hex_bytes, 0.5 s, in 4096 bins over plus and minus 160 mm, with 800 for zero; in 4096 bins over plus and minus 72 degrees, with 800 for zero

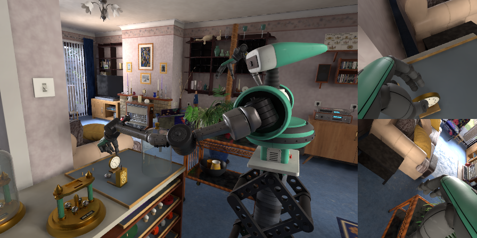R 326 10 1417, 1 100 1, -85 1 52, 96, tips 15 -12 123, 21 106 124, 4 106 125, -13 107 122, -28 104 102. L -322 408 961, 20 93 32, 86 -1 -51, 22, tips 15 -28 125, 24 -65 125, 6 -65 125, -10 -40 66, -21 -39 60. Base. Camera 1332, 1 22 97, 100 -4 0

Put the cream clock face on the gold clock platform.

8008008008008008000008008008008008008008008008008008008008008008007D17ED893800800800C56800800800800800800800800800800800800800800800800800800
